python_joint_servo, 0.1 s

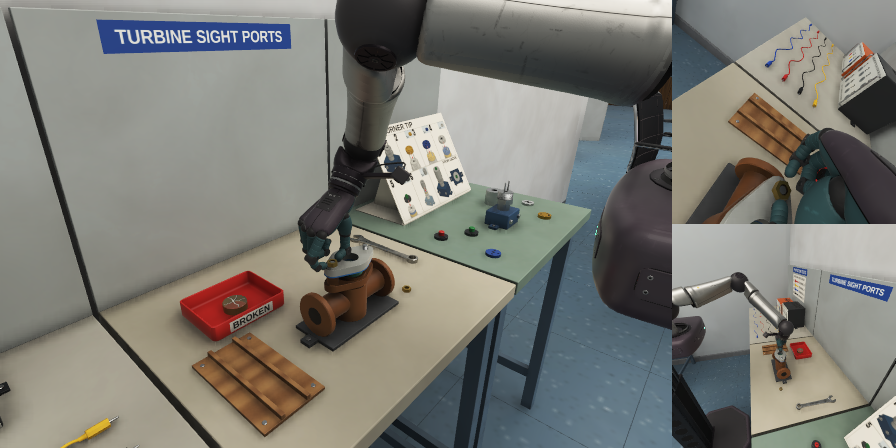R joints -27 81 -56 85 -80 -87 34, 549 42 132, 0 -1 -100, 6 100 0, 14, tips 17 26 106, 18 67 107, 6 44 74, -10 40 66, -21 39 60. Torso joints 920. Base. Camera 121 543 505, 58 -71 -40, -78 -63 -1
arm.servo_j([-0.473, 1.418, -0.977, 1.479, -1.393, -1.512, 0.601])
arm.gripper.move(0.014)
arm.move_thumb(0.017, 0.026, 0.106)
arm.move_index(0.018, 0.067, 0.107)
arm.move_middle(0.006, 0.044, 0.074)
arm.move_ring(-0.010, 0.040, 0.066)
arm.move_little(-0.021, 0.039, 0.060)
torso.move(0.920)
base.move(0.000, 0.000, 0.000)

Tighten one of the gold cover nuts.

arm.servo_j([-0.444, 1.500, -1.029, 1.212, -1.652, -1.707, 0.290])
arm.move_thumb(0.018, 0.026, 0.106)
arm.move_index(0.017, 0.067, 0.107)
